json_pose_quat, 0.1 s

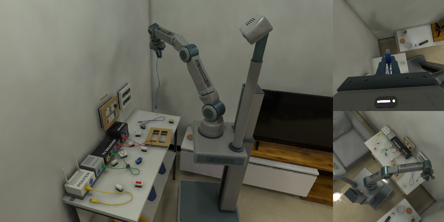R 452 -459 530, -12 -38 -92, -96 29 0, 14. Camera 262 1116 961, 7 -86 -51, -100 -9 1
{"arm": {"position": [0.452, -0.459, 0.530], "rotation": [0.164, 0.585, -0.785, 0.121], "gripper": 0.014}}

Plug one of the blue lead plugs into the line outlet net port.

{"arm": {"gripper": 0.000}}
